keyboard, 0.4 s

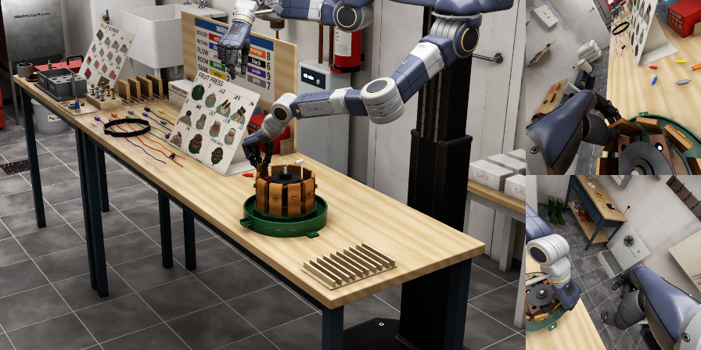R -75 546 2168, 0 100 0, -45 0 -89, 28, tips 15 17 125, 15 77 125, 6 44 74, -10 40 66, -21 39 60. L -11 818 2139, 6 99 9, 79 1 -61, 7, tips 15 -36 125, 25 -56 126, 7 -58 125, -10 -43 56, -22 -42 51. Base. Camera 979, 0 37 93, 100 1 0

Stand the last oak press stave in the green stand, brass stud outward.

R> x1 L> d1 f6 w3 k1 x7
